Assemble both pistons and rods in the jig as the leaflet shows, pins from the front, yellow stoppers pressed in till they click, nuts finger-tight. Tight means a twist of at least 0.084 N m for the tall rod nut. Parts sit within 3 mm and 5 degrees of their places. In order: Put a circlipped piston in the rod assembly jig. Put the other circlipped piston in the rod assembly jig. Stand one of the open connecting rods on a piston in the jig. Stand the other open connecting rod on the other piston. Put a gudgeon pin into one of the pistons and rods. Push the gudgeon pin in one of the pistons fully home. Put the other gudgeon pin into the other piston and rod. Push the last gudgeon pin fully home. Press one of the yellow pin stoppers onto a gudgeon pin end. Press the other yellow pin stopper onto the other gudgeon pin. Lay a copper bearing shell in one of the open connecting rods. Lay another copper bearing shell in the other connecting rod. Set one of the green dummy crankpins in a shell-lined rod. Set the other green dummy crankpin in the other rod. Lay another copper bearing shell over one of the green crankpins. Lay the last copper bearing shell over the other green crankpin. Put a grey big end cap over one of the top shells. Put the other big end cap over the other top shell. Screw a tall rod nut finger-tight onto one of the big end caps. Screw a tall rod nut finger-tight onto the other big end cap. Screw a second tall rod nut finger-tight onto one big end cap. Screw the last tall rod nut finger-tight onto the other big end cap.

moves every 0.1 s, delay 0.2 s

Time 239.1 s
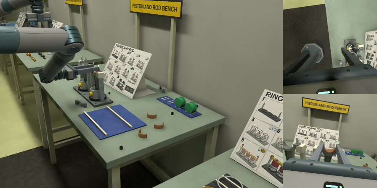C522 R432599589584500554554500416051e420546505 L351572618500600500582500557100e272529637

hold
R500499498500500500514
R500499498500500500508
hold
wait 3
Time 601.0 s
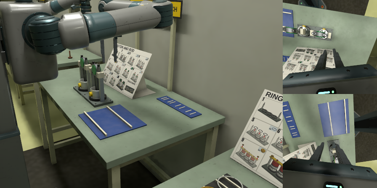C522 R453585568500600499404500471050e513519504 L412572651500600500424500566026e333532663

R462506543501485500500
R468505536501490500500
R475504528
R481503521
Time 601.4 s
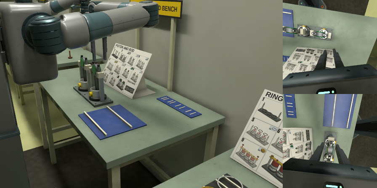C522 R439587583501600499413500450050e500521523 L412572651500600500425500566026e333532663

R488501513
R493500506
hold
hold
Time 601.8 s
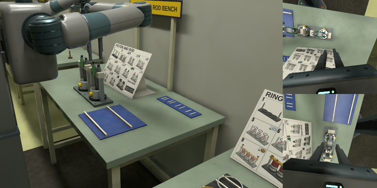C522 R433589590501600499415500447050e493522531 L412572651500600500424500566026e333532663

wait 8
R500499498
hold
R500499497
hold
R500499498
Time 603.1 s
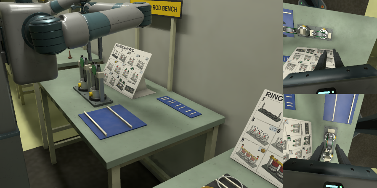C522 R433589591500600500415500447050e493522531 L412572651500600500424500566026e333532663

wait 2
R500504498
R500510498
R500516497
R500518497
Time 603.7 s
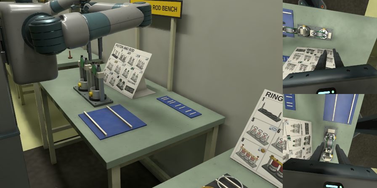C522 R433589590501600500415500447050e493523531 L412572651500600500424500566026e333532663

R500519497500500501500
R500518498
R500516498
R499513498
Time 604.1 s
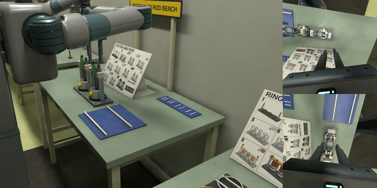C522 R433594590500600500415500447050e494525531 L412572651500600500424500566026e333532663

hold
hold
hold
hold
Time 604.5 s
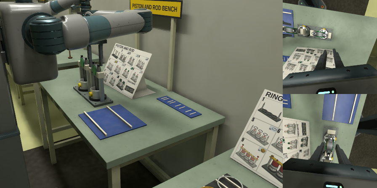C522 R433599590500600500415499447050e494529531 L412572651500600500425500566026e333532663

hold
R500500498500500500482
hold
hold
R500499499501500500497
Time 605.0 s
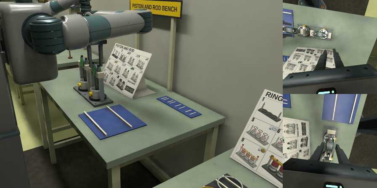C522 R433599590500600500415500447033e494529531 L412572651500600500424500566026e333532663

hold
hold
hold
R500499498500500499527
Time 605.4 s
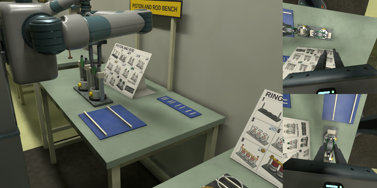C522 R433599590499600500415500447034e494529531 L412572651500600500424500566026e333532663

hold
hold
R499499498500500500500
R500494498
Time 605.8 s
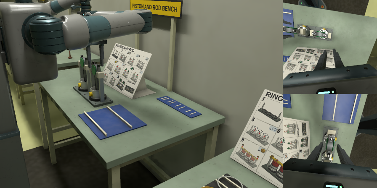C522 R433599590500600500415500447061e494529531 L412572651500600500424500566026e333532663

R500486498
R505477493
R512470484
R524469470e522478471
R536472457e532482457
